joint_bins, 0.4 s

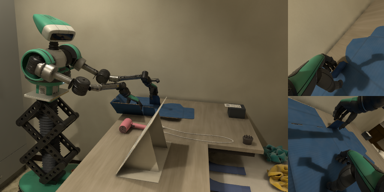R joints 72 -3 -84 59 44 -51 36, 553 174 817, 1 1 -100, 81 58 1, 75, tips 15 2 125, 21 92 125, 4 92 125, -12 93 121, -28 94 107. L joints 60 12 -16 49 -18 -87 72, 671 366 873, 4 6 -100, -34 -94 -7, 40, tips 15 -19 125, 22 -74 125, 4 -74 126, -12 -75 122, -28 -77 110. Torso joints 259. Base. Camera 985 -1706 1462, -18 95 -27, 98 19 3

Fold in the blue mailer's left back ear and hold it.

128 128 128 129 128 128 128 215 128 128 128 128 128 128 128 128 128 128 128 128 128 128 128 139 127 130 105 126 139 140 69 128 122 128 127 133 129 128 135 128 128 134 128 128 132 128 128 128 128 128
